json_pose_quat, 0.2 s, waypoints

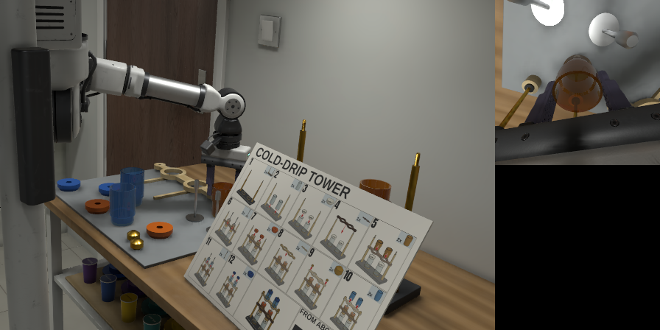R 784 77 70, 0 0 -100, -35 94 0, 58. Base. Camera -218 -710 548, 77 56 -30, 60 -79 8
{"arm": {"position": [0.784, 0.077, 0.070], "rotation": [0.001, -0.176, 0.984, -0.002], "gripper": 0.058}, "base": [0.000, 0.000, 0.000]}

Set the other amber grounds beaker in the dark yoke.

{"arm": {"position": [0.784, 0.077, 0.078], "gripper": 0.048}}
